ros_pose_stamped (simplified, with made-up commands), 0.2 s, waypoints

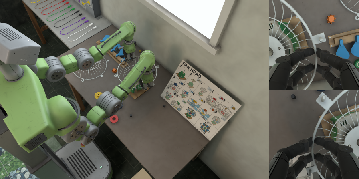R 597 -118 163, -1 -1 -100, 27 96 -1, 0, tips 19 -5 146, 18 9 146, -18 9 146, -18 -5 146. L 664 115 163, -1 -2 -100, 28 96 -2, 0, tips 19 6 145, 18 -8 146, -18 -8 146, -18 6 146. Base. Camera 35 -659 1350, 35 40 -84, 75 -66 0
right_pose: {position: {x: 0.5972, y: -0.1177, z: 0.1629}, orientation: {x: -0.137, y: -0.991, z: 0.005, w: 0.002}}
right_gripper: {position: 0.0000}
right_thumb: {thumb_x: 0.0189, thumb_y: -0.0050, thumb_z: 0.1458}
right_index: {index_x: 0.0184, index_y: 0.0090, index_z: 0.1460}
right_middle: {middle_x: -0.0184, middle_y: 0.0087, middle_z: 0.1457}
right_ring: {ring_x: -0.0184, ring_y: -0.0054, ring_z: 0.1459}
left_pose: {position: {x: 0.6643, y: 0.1146, z: 0.1628}, orientation: {x: -0.142, y: -0.990, z: 0.012, w: 0.005}}
left_gripper: {position: 0.0000}
left_thumb: {thumb_x: 0.0187, thumb_y: 0.0058, thumb_z: 0.1455}
left_index: {index_x: 0.0184, index_y: -0.0080, index_z: 0.1458}
left_middle: {middle_x: -0.0184, middle_y: -0.0078, middle_z: 0.1457}
left_ring: {ring_x: -0.0184, ring_y: 0.0059, ring_z: 0.1458}
base: {forward: 0.0000, left: 0.0000, turn_left: 0.000}

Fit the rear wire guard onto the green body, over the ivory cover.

right_pose: {position: {x: 0.5939, y: -0.1162, z: 0.1606}, orientation: {x: -0.158, y: -0.987, z: 0.012, w: -0.001}}
right_thumb: {thumb_x: 0.0186, thumb_y: 0.0299, thumb_z: 0.1188}
right_index: {index_x: 0.0184, index_y: -0.0341, index_z: 0.1130}
right_middle: {middle_x: -0.0184, middle_y: -0.0351, middle_z: 0.1108}
right_ring: {ring_x: -0.0184, ring_y: 0.0366, ring_z: 0.1109}
left_pose: {position: {x: 0.6686, y: 0.1134, z: 0.1606}, orientation: {x: -0.157, y: -0.987, z: 0.007, w: 0.005}}
left_thumb: {thumb_x: 0.0184, thumb_y: -0.0261, thumb_z: 0.1215}
left_index: {index_x: 0.0194, index_y: 0.0360, index_z: 0.1118}
left_middle: {middle_x: -0.0174, middle_y: 0.0352, middle_z: 0.1136}
left_ring: {ring_x: -0.0184, ring_y: -0.0380, ring_z: 0.1068}
